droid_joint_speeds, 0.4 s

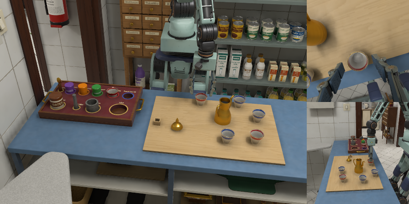R joints -15 26 3 120 -3 33 24, 423 122 86, 0 0 -100, -6 -100 0, 72. Torso joints 417. Base. Camera 1681 76 904, -81 -11 -58, -14 99 0

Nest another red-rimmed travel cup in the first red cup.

[-0.01, 0.09, -0.01, 0.01, -0.01, -0.10, 0.01, 0.48, 0.000, 0.000, 0.000, 0.000]
